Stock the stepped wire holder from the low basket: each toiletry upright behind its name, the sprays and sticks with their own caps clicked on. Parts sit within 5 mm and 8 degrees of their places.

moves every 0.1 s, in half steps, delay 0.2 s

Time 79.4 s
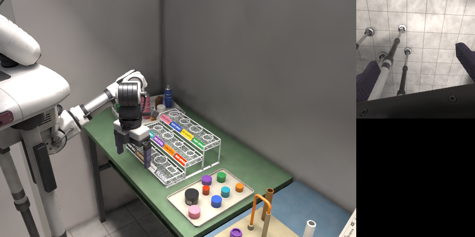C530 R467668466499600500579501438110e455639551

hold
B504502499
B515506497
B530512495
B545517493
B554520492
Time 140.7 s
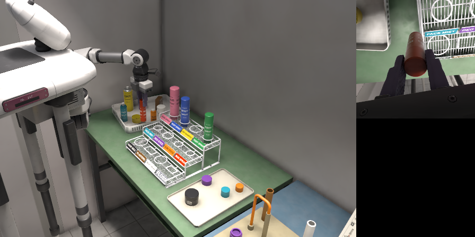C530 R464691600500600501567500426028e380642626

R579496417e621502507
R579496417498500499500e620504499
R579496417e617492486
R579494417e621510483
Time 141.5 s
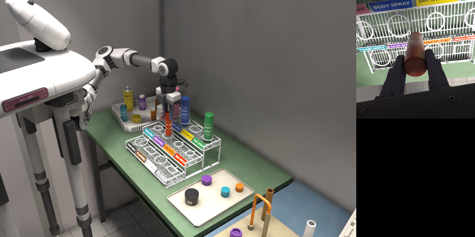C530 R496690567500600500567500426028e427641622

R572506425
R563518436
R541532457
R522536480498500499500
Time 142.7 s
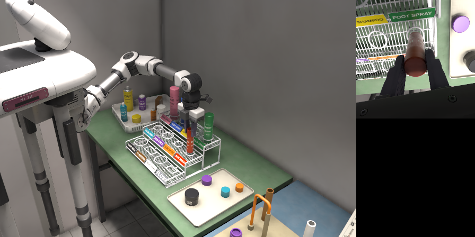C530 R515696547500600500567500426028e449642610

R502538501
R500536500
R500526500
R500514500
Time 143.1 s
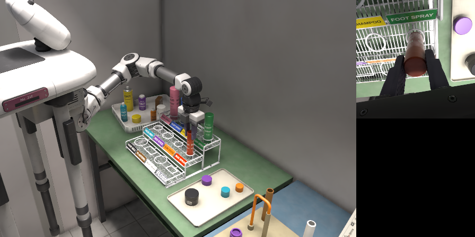C530 R515702547500600500567500426028e450645611

hold
hold
R500502500500500500513
hold
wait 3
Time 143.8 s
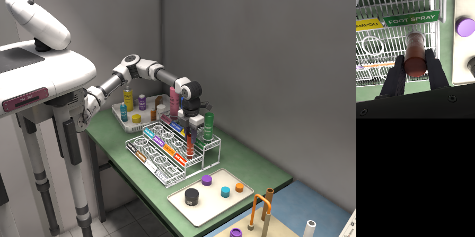C530 R515705547500600500567500426028e450646611

hold
hold
hold
R500484500
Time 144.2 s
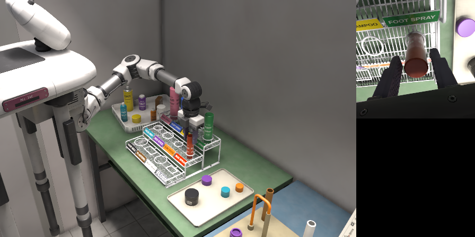C530 R515705547500600500567500426041e450646611

R501464498
R508440491
R518430476500500500514
R537444452
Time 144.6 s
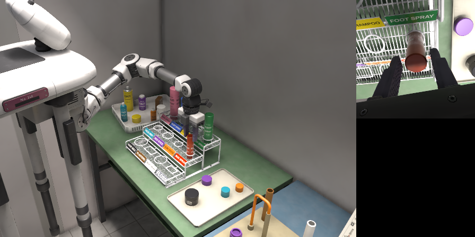C530 R515699547500600500567500426041e450643610

R553470434
R565500422
R567522419
R561550425
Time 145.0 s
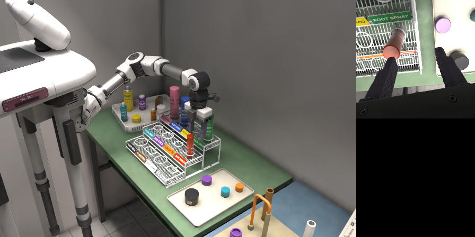C530 R525691535500600500568500426055e460640599

R554570435
R550582442
R549584441498500499500
R549584441
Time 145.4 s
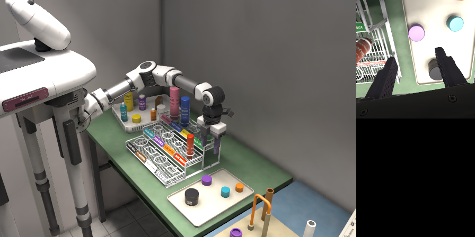C530 R536703521499600501567501426055e472647586

R549584441
R546582444
R543578449
R531564465
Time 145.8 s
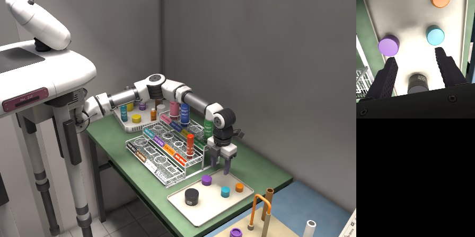C530 R545720509499600500567501426055e481657573

R517548480
R507526493
hold
hold
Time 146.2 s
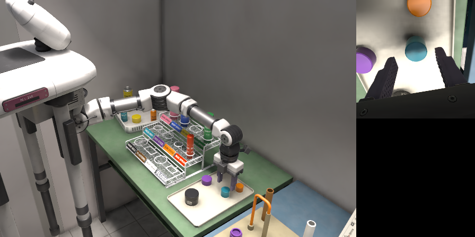C530 R549730504499600500567501426055e484663567

hold
R499508502498500499500
R497520501
R497538501
R498546499
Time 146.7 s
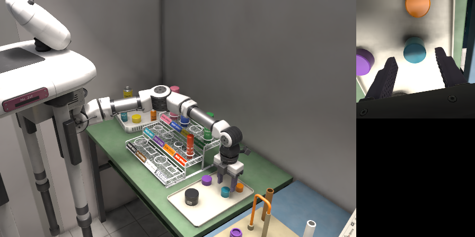C530 R549731504500600500567500426055e483664567

R500540500
R502528501
R500514500
R500506500
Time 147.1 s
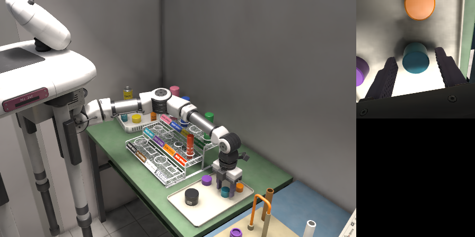C530 R549739504500600500567500426055e484668567

hold
R500500500500500500466
hold
hold
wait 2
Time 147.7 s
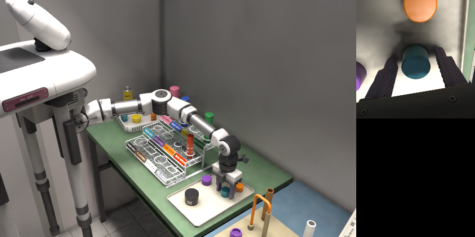C530 R549741504500600500567500426055e484668567

hold
hold
hold
hold
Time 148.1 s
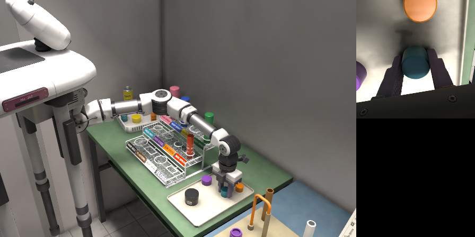C530 R549741504500600500567500426034e484668567

hold
R496482500
R487462499
R462440500
R437434503
R420428519
R415430534
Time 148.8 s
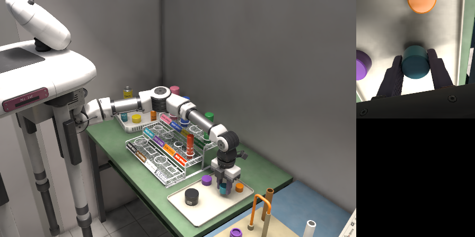C530 R544732504501600500567499426034e482662573

R415432551
R418438560
R419450570502500501500e440456578
R420466580e432462580
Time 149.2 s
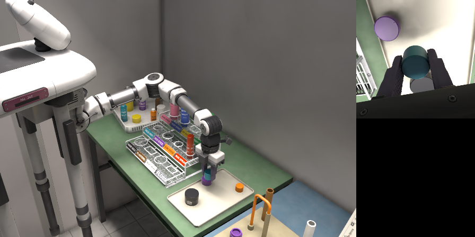C530 R528718511501600499567499426034e473652588

R420482587
R421490593501500503500
R423494594
R427494596
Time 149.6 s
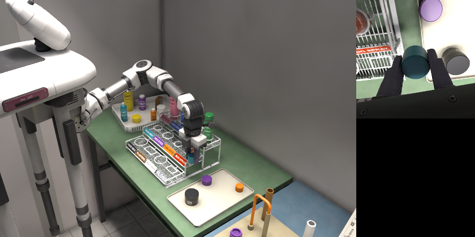C530 R512712527501600500567499426034e458646604

R428494597
R430494598
R430494598
R432494599
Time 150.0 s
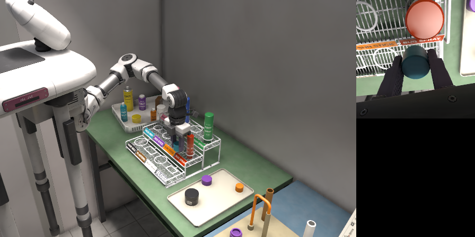C530 R498710546501600499567499426034e438646619

R433494597
R434494598
R434492598502500501500
R436492599
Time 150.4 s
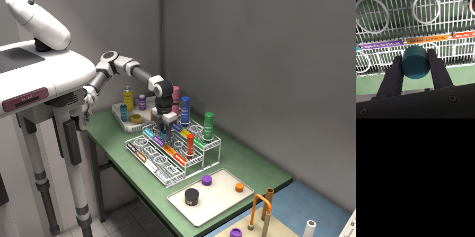C530 R485709566501600499567499426034e414648629

R436492599
R436494599
R436492599e389510490
R436492599e392514485
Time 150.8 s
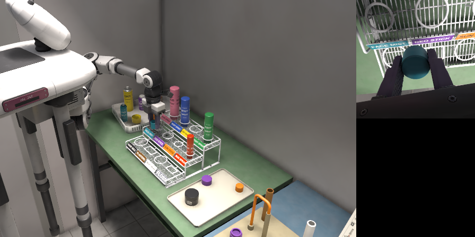C530 R472707586501600499567499426034e389652631

R434492598
R434494598
R434492598
R434492598
